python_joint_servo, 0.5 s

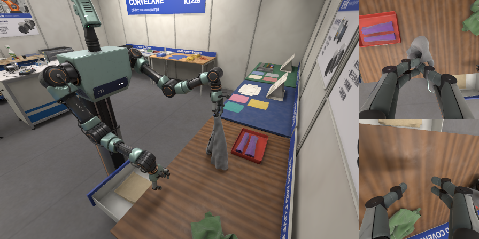R joints 21 -7 68 11 -83 -93, 551 -106 937, 9 31 -95, -9 95 30, 50, tips 0 -34 146, 12 33 147, -12 33 147. L joints 52 8 68 6 -110 79, 673 305 1213, 19 0 -98, -14 -99 -3, 0, tips 0 6 144, 12 -6 146, -12 -5 145. Torso joints 934. Base. Camera 950 -513 1716, -47 69 -55, 83 56 -2
right.servo_j([0.367, -0.128, 1.180, 0.189, -1.442, -1.618])
right.gripper.move(0.050)
right.move_thumb(0.000, -0.034, 0.146)
right.move_index(0.012, 0.033, 0.147)
right.move_middle(-0.012, 0.033, 0.147)
left.servo_j([0.908, 0.143, 1.194, 0.113, -1.912, 1.373])
left.gripper.move(0.000)
left.move_thumb(0.000, 0.006, 0.144)
left.move_index(0.012, -0.006, 0.146)
left.move_middle(-0.012, -0.005, 0.145)
torso.move(0.934)
base.move(0.000, 0.000, 0.000)

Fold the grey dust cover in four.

left.servo_j([1.003, 0.079, 1.155, 0.058, -1.946, 1.395])
left.move_thumb(0.000, -0.017, 0.130)
left.move_index(0.012, 0.012, 0.136)
left.move_middle(-0.012, 0.010, 0.137)
